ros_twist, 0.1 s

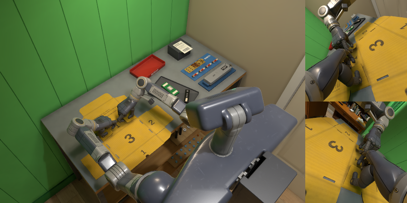R 593 -30 11, 0 18 -98, 3 98 18, 15, tips 17 27 105, 17 69 106, 6 44 69, -9 41 62, -21 40 56. L 592 78 12, 0 -18 -98, -4 98 -18, 15, tips 17 -26 105, 17 -70 106, 6 -44 69, -10 -41 62, -21 -40 56. Base. Camera -107 391 1147, 48 -42 -77, -67 -74 -1

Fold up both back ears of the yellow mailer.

right_twist: {linear: {x: -0.003, y: -0.001, z: 0.005}, angular: {x: -0.05, y: -0.02, z: 0.00}}
right_gripper: {position: 0.010}
right_thumb: {thumb_x: -0.001, thumb_y: 0.009, thumb_z: -0.002}
right_index: {index_x: -0.003, index_y: -0.013, index_z: -0.006}
right_middle: {middle_x: 0.000, middle_y: 0.000, middle_z: 0.000}
right_ring: {ring_x: 0.000, ring_y: 0.000, ring_z: 0.000}
right_little: {little_x: 0.000, little_y: 0.000, little_z: 0.000}
left_twist: {linear: {x: -0.001, y: -0.003, z: 0.004}, angular: {x: 0.04, y: 0.00, z: 0.00}}
left_gripper: {position: 0.013}
left_thumb: {thumb_x: -0.001, thumb_y: 0.018, thumb_z: 0.009}
left_index: {index_x: 0.001, index_y: -0.013, index_z: 0.010}
left_middle: {middle_x: 0.000, middle_y: 0.000, middle_z: 0.023}
left_ring: {ring_x: 0.001, ring_y: 0.001, ring_z: 0.014}
left_little: {little_x: -0.004, little_y: 0.005, little_z: 0.011}
cmd_vel: {linear: {x: 0.000, y: 0.000}, angular: {z: 0.00}}
